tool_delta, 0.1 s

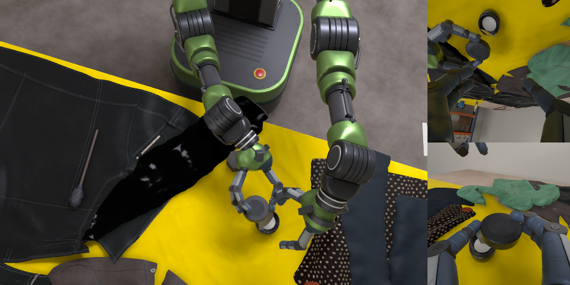R 123 1288 343, 6 23 -97, -98 -15 -10, 51, tips 0 -35 145, 12 25 145, -12 40 147. L 167 1189 280, -53 85 -1, 10 5 -99, 78, tips 0 48 146, 12 -47 147, -12 -47 147. Camera 1398, 1 93 37, 100 -1 0

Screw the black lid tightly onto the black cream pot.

R482514524514502498485t500509499i500500501m500483498 L500500500500500500501t500500500i500500500m500500500
